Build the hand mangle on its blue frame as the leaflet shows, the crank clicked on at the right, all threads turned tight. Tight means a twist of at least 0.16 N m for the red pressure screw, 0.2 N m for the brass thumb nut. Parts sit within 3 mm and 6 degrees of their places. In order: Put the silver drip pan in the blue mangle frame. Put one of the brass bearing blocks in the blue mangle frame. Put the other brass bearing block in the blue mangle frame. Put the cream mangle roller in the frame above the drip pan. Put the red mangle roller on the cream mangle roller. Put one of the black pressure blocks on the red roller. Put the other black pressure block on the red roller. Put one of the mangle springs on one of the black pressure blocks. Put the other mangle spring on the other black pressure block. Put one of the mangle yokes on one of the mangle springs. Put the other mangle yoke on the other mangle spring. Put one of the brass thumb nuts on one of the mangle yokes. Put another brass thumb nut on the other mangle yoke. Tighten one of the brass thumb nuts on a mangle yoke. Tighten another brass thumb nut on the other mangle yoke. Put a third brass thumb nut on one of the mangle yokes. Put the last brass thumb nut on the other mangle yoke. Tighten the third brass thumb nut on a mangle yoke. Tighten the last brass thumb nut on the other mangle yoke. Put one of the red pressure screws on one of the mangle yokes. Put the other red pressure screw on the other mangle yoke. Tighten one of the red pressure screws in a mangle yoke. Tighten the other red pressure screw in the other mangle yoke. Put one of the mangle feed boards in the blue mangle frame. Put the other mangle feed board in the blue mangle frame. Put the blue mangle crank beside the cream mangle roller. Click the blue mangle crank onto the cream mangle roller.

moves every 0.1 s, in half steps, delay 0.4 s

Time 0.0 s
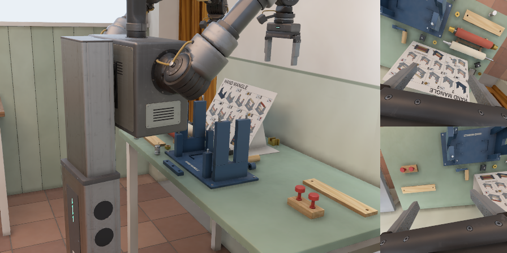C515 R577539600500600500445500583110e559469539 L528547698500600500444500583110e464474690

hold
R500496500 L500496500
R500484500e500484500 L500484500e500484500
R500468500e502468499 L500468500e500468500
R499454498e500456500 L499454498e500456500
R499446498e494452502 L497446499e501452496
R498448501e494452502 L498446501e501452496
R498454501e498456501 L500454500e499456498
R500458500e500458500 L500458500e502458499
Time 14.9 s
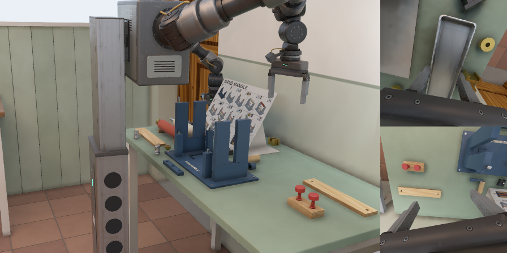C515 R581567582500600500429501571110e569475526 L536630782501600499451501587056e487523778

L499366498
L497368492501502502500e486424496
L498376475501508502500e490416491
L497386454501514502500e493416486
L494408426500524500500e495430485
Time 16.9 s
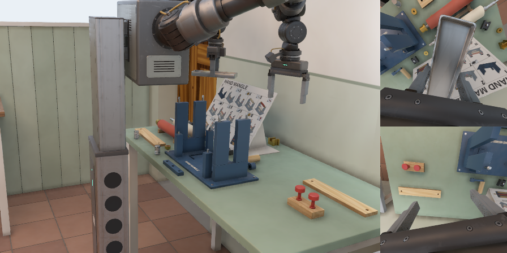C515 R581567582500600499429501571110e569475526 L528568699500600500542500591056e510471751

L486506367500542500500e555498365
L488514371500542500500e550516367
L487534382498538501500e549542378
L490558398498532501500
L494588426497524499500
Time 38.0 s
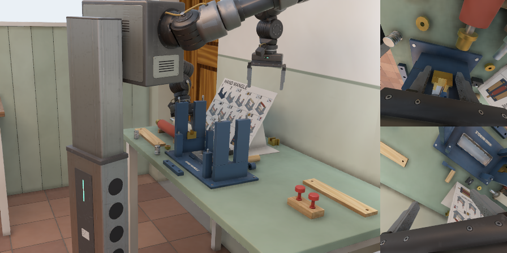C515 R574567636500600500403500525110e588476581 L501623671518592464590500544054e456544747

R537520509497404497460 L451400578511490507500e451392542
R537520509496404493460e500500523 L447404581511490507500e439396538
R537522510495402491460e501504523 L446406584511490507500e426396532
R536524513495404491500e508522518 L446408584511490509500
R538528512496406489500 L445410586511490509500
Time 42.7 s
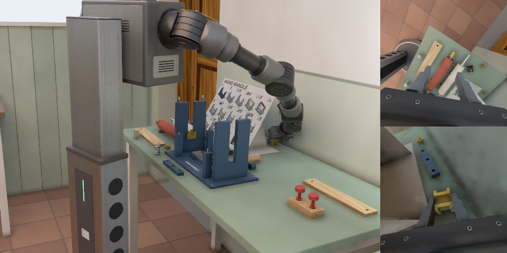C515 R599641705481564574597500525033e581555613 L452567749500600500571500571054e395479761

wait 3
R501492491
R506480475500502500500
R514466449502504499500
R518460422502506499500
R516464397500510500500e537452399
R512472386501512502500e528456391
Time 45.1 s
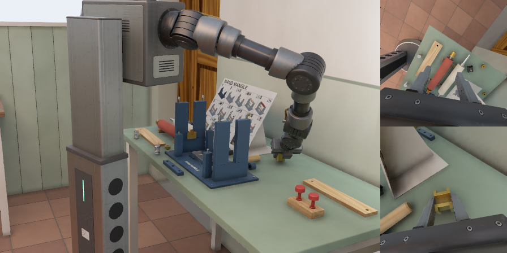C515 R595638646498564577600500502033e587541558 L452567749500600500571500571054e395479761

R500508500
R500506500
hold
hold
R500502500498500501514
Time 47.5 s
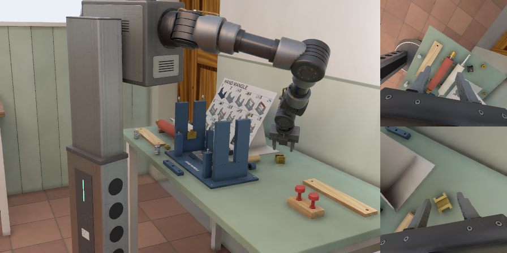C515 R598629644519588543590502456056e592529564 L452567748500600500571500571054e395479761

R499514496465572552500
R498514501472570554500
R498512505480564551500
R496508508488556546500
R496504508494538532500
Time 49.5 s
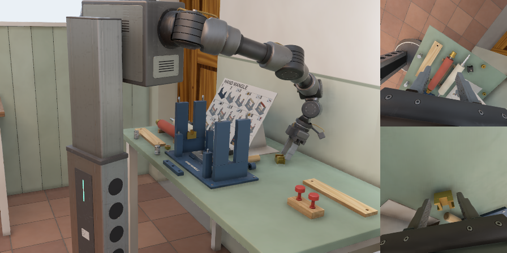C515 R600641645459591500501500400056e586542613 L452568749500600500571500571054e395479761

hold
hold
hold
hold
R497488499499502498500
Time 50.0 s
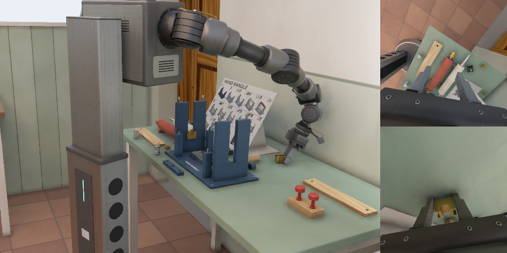C515 R600643645459591500501500400041e585544615 L452568749500600500571500571054e395479761

R494468500499506498500
R482438502500512500500
R466410499501518502500
R451392500501526502500
R439390500501534502500e523450393
R429392503501538504500e513458401
R425396502501542504500e505466410
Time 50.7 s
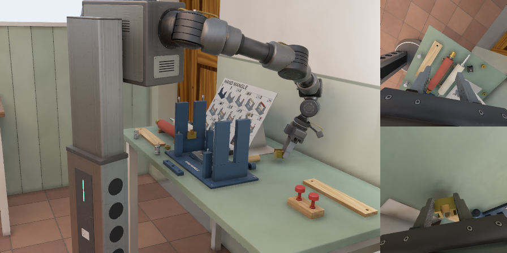C515 R596632645460592502493499400041e591536601 L452568749500600500571500571054e395479761

R424396501501542504500e500470420
R424396501501542504500e499466435
R426396500499542504500
R430396501499538504500
R441402499501532502500
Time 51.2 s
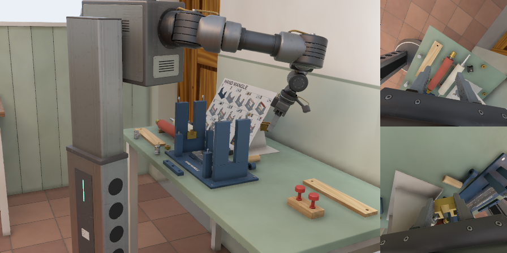C515 R579604645464592517459500409041e594525575 L452567749500600500571500571054e395479761

R451416500501526502500
R468442500499518504500
R481466500499510504500
R492484501
hold
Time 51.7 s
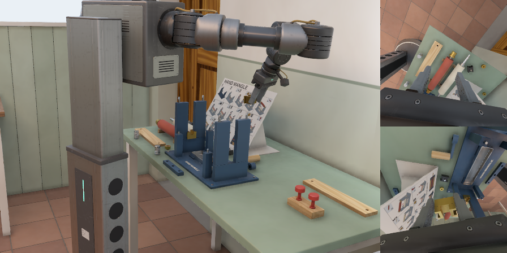C515 R562577645472592529431501428041e594516565 L452567749500600500571500571054e395480761

hold
hold
hold
hold
R498498501
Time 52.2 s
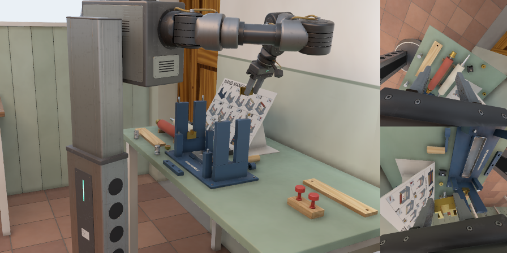C515 R560575645471591529429500430041e594514565 L452567749500600500571500571054e395480761

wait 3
B497500496
R500498500 B490500483
B480501466
L499496492 B471501451
B464502442
R497496491 B462502437
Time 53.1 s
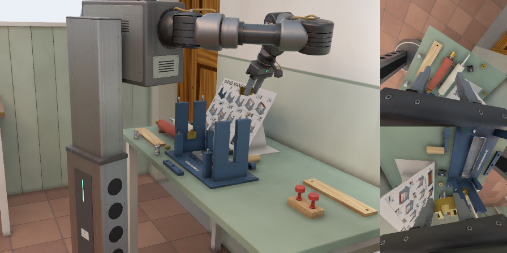C515 R560575640472591529427499432041e592514561 L455568747500600499573501568054e397480761

L497498499 B463502438
B466502444
B474501457
B483500473
L501502504
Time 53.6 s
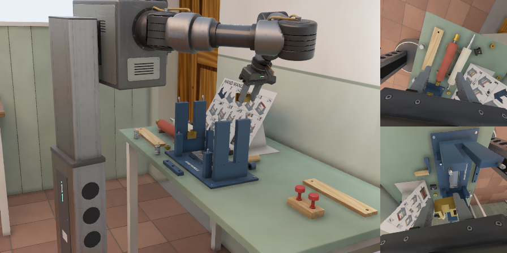C515 R549575603479591535414500448041e563514518 L468567729500600500585500552054e416479755

R503500508 L500504506
hold
L501502504
hold
hold
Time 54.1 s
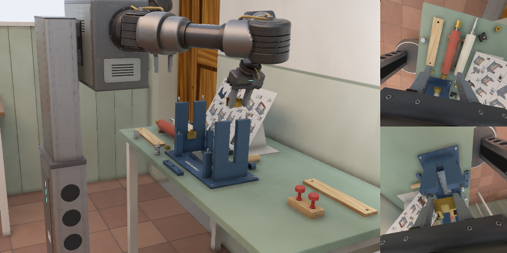C515 R542575589482591537410500456041e548514503 L471567721500600500589500545054e422479751

R499498498
hold
hold
hold
R497506499
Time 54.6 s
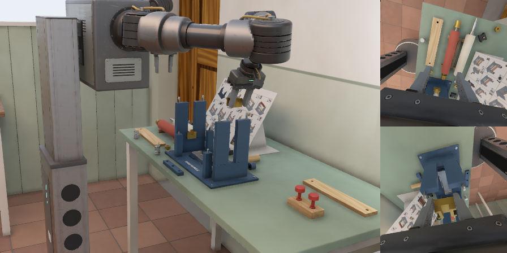C515 R542574589482591537410500456041e548514503 L472567721500600500590500544054e422480751

R497518499
R498530501
R500538500
R500530500
R498518501
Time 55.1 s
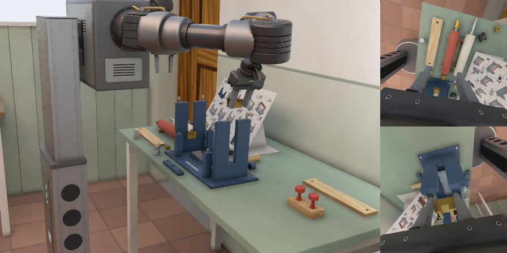C515 R542577589482591537410500456041e548515503 L472567721500600500590500544054e422480751

R498506501
hold
hold
hold
R499508498500498500500
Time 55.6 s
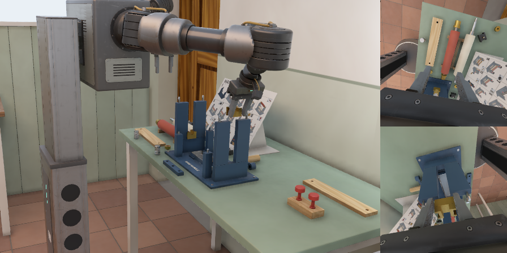C515 R542583589482591537410500456041e548519503 L472567721500600500590500544054e422480751

R499516498501496497500
R499520498
R499518498500500500500
R500516500
R500514500
hold
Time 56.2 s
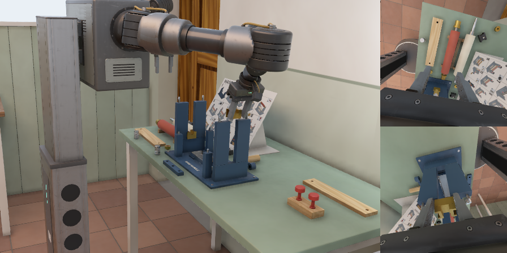C515 R542586589482591537411501454041e548520503 L472567721500600500590500544054e422480751

hold
hold
R499514498
R499534498
R501554497
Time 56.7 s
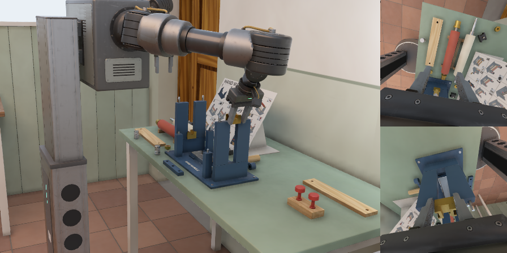C515 R541589589482591537411501454041e548522503 L472568722500600500590500544054e422480751

R501566497
R501574497
R499576498
R501574497e496532508
R501572497e496530508
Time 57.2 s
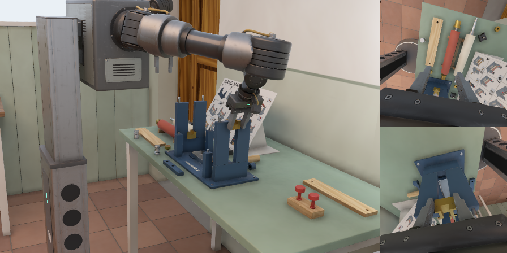C515 R542598589482591537411500454041e547528504 L472568722500600500590500544054e422480751

R501568497e494534508
R501562497e496528508
R501544497e498518505
R501524497e497514503
R501508497e497506499
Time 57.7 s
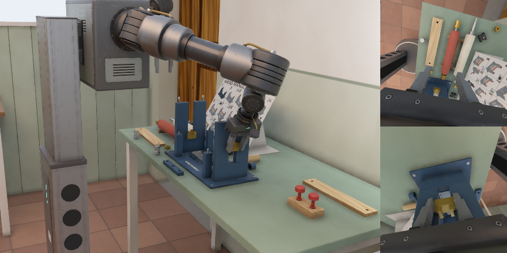C515 R541619589481591536411500454041e546537506 L472568722500600500590500544054e422480751

hold
hold
hold
R501502497500500500512
hold
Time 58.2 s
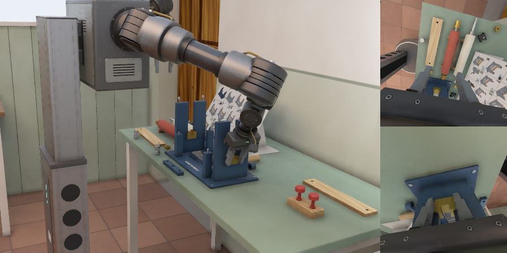C515 R541626589482591537411500454041e546540507 L472568722500600500590500544054e422480751

R501500497
hold
hold
hold
hold
hold
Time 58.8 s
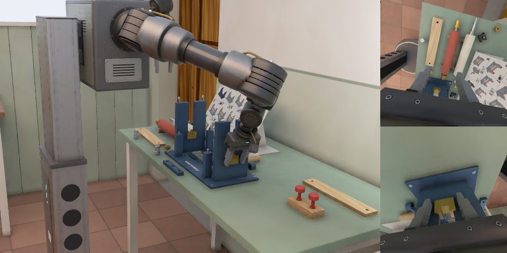C515 R542626589481591536411500454053e546540507 L472567721500600500590500544054e422480751

hold
hold
hold
R499498498
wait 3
R504490492 L506500498500512500500
R508476487 L511500496500526500500
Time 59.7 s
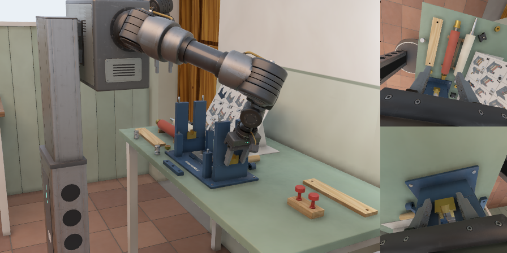C515 R542626589482591536411500454053e546540506 L472567721500600500590500544054e422480751

R509456484499498498500 L523500492500550500500
R507438483497496497500 L532500487500570500500
R507416483490490497500 L540506486500584500500e544492485
R510400486485482494500 L542516486500590500512e544496487
R513390483479472488500e529418530 L542530488499592498500e547510488
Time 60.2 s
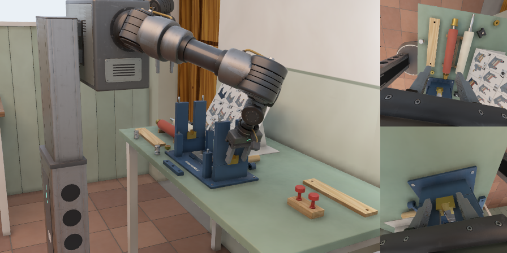C515 R543619586482592536412501453053e545537504 L475568720500600500598500519054e425479751

R514386478475466483500e533390541 L540546488499592498500e551522489
R518382477474464479500e527368548 L540562488500594500500e557532489
R519386475474464479500e514362548 L540576486500594500500e559540488
R519396476476466481500e501372540 L543584483499594498500e562548485
R516414480482472483500e491392530 L543588483499594498500e560548484
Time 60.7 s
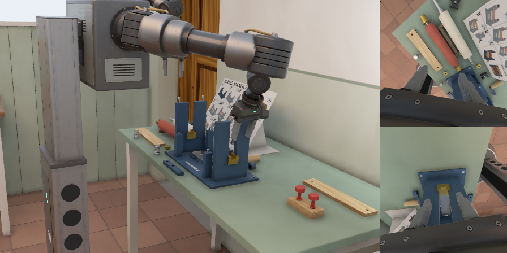C515 R546591581487597518423501436053e551518508 L486575717499600500581500441066e437481747

R510440486488482489500e490424520 L544590485499594498500
R506464492494490494500e492454513 L542592486499594498500
R503486497 L542590486501592497500e549574481
L544590485501594497500
L544584485499592498500e539574478
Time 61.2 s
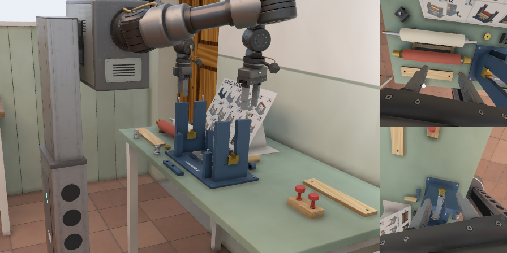C515 R550569576499600501441500420053e551489516 L497598713499600500508500400066e454493742

L542576486499592498500e539562472
L536562488499584498500e535548471
L532546489499572498500e528542476
L523530492500552500500e518534483
L513516495500530500500e509516489
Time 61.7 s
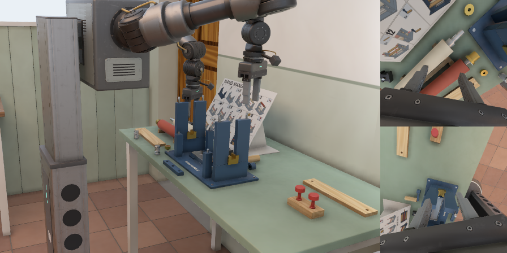C515 R551568576500600500441500419053e550486516 L507618709499600500436499423066e467511735

L506504498501514497500
hold
L497504499500500500500
R500498500 L501498502
hold
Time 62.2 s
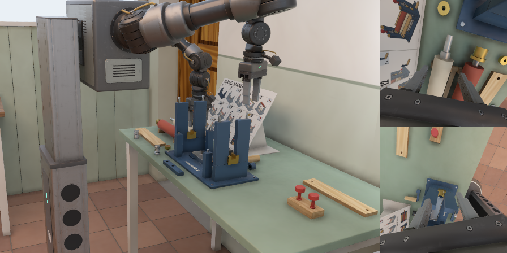C515 R551568576500600500441500419053e551486517 L513626707500600500410500456066e471517731

hold
hold
L494500513
L486500528
L475502551
L467502570
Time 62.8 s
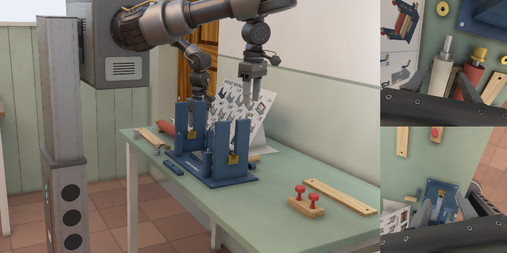C515 R551568576500600500441500419053e551486517 L513626707500600500411500455066e471518731

L462504581e444512547
L462508581
L468516562
L481522538
L491542518
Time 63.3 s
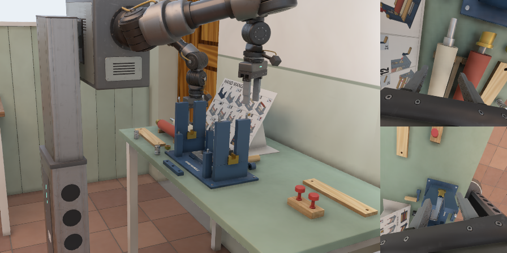C515 R551568576500600500441500419053e551486516 L507626719500600500411500455066e462518739

L496556506
L500548500
L500530500501500497471
L500514500
L498506501500500500500
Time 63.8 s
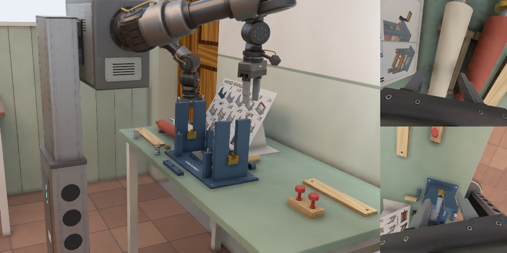C515 R551568576500600500441500419053e550486516 L502635731499600500411499455066e457524742

L500500500
hold
hold
hold
hold
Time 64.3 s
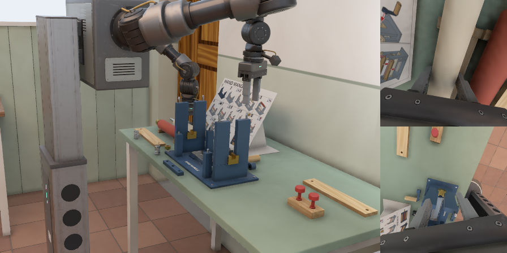C515 R551568576500600500441500419053e550486516 L502639731500600500411500455050e458527741

L500502500
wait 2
L499486498
L499464498500498500500
L502426493500492500500
L501390483500484500500
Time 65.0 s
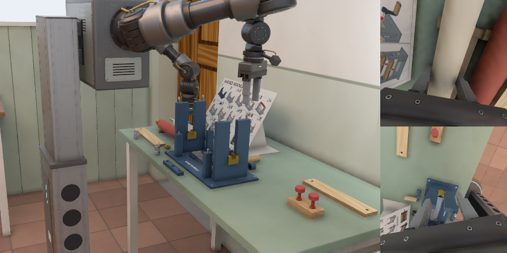C515 R551568576500600500441500419053e550486516 L502639731500600500411500455049e458527741

L498376465500468500500
L498376450500452500500
L495382436500438500500
L495386430500430500500e502438495
L496386425500426500500e509436489
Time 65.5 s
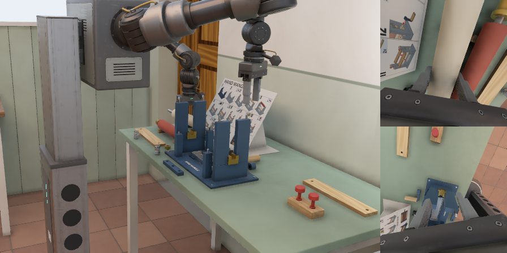C515 R551568576500600500441500419053e550486516 L501620728500600500417500444049e454515745

L495386424500426500500e514422480
L492388422500426500500e517412471
L494388422500424500500e518398460
L493396418498420501500e519408456
L492406414498416501500e521426455
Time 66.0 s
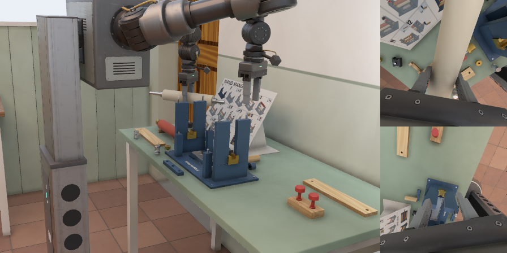C515 R551568576500600500441500419053e551486517 L500589708500600500474500403049e455499743

L492432410500412500500e528434446
L492460410500410500500e535448442
L492480408500410500500e543470441
L491488406498410501500e546486444
L492494408498410501500e550494441
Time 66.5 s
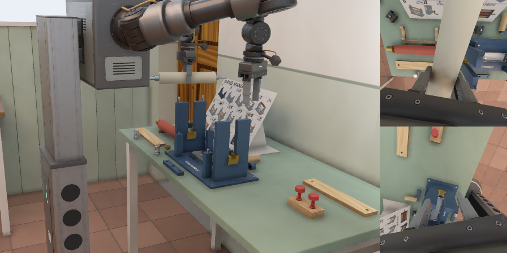C515 R551568576500600500441500419053e551486517 L498568687500600500550500413049e461477732

L492494408498410501500e548496437
L492494408498410501500e547498433
L492494410498412501500e544498430
L492496416500418500500e539498434
L492496429500430500500e531498441
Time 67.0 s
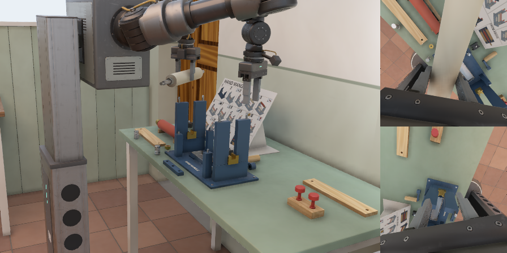C515 R551568576500600500441500419053e551486517 L496566663500600500598500481049e473474717

L493494449498452501500e519498457
L497494473498474501500e509498478
L499494490498488501500e502500489
Le499498496
L498494501
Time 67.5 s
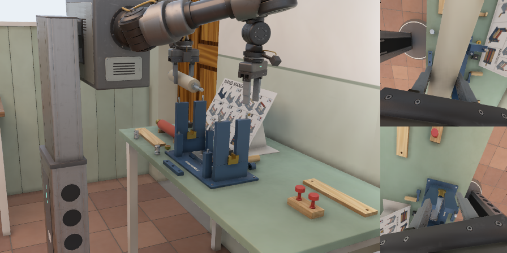C515 R551568576500600500441500419053e551486517 L495566645500600500591500541049e483474701

hold
hold
hold
hold
L497494499
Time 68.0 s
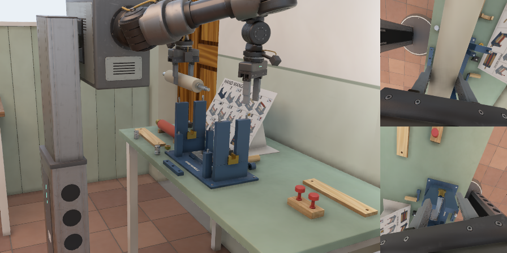C515 R551568576500600500441500419053e551486517 L495566644500600500590501544049e483474700

hold
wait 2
L514496491
L532498483
L559502467
L580506456
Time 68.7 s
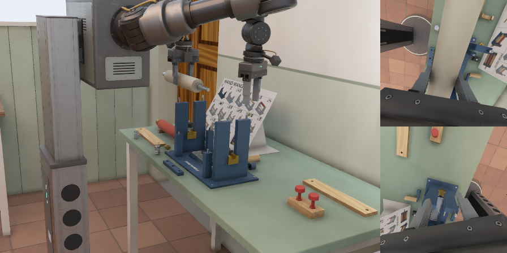C515 R551568576500600500441500419053e551486517 L495566644500600500590500544049e483474700

L591514450e529516429
L589522451e528522427
L567534462e525532443
L541550478e522542465
L518574492e521554480
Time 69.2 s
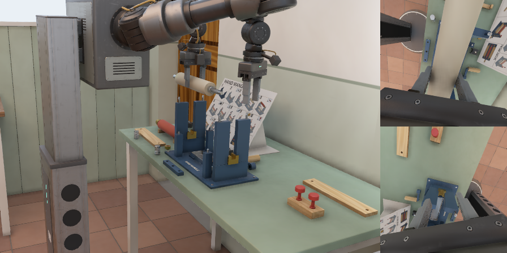C515 R551568576500600500441500419053e551486517 L511569635499600500590501544049e489477688

L504592499e521566487
L498602501499500498500e518574492
L498602501e515576488
L498602501e511578490
L496600499e508574487
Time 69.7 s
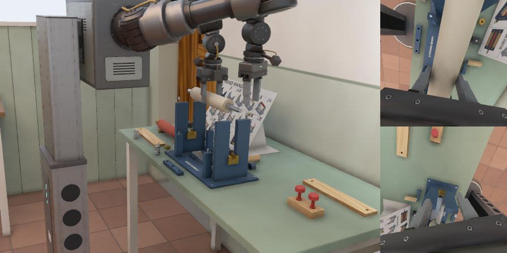C515 R551568576500600500441500419053e551486517 L522589629499600500590501544049e495491678

L494584500e506570494
Re501498502 L496560501e502566499
L496536501
L496522501
L500514500
